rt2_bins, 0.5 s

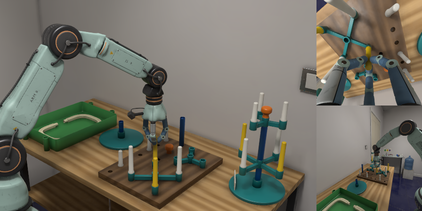R 364 -351 141, -2 -3 -100, 99 17 -2, 8, tips 0 -13 145, 9 5 145, -12 7 145. Base. Camera -902 -734 821, 89 26 -38, 29 -96 2

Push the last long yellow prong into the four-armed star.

0 128 128 124 127 128 128 222 128 128 128 128 127 127 128 128 128 128 128 128
